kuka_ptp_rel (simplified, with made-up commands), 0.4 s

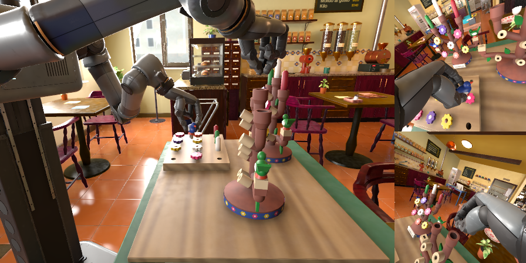R joints 73 19 -32 56 87 -52 -16, 743 97 351, 3 55 -84, 59 67 46, 0, tips 17 41 123, 24 52 125, 6 50 124, -13 41 61. L joints 9 18 -27 123 -17 -105 82, 514 201 163, 20 -13 -97, -61 -79 -2, 16, tips 16 -29 123, 25 -63 125, 6 -61 124, -13 -41 57. Torso joints 712. Base. Camera 824 -409 369, -41 86 -31, 91 42 -2

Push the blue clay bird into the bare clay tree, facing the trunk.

R: PTP_REL {A1 -0.56, A2 -0.35, A3 0.00, A4 -0.41, A5 0.04, A6 0.37, A7 -0.85}
L: PTP_REL {A1 11.63, A2 3.94, A3 9.43, A4 -9.60, A5 17.88, A6 8.99, A7 -16.45}
L: GRIP(1.3)
